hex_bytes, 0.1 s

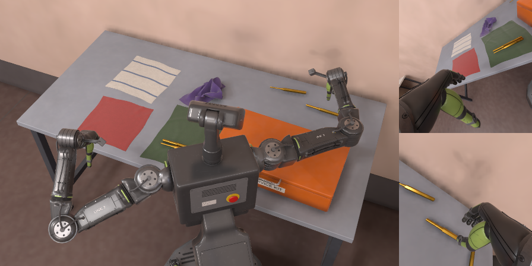R 566 1441 1535, 1 100 0, 44 0 90, 34, tips 15 22 124, 21 71 126, 4 72 125, -12 72 121, -28 74 109. L -433 1330 1115, 0 100 0, -12 0 -99, 96, tips 15 12 123, 21 -106 124, 4 -106 125, -13 -107 122, -28 -104 102. Base. Camera 1562, -2 74 67, 100 2 0

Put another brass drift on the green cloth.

7E78208CF80080E80BA39800800800800800800800800800800800800800800800800800800800800800000800800800800800800800800800800800800800800800800800800
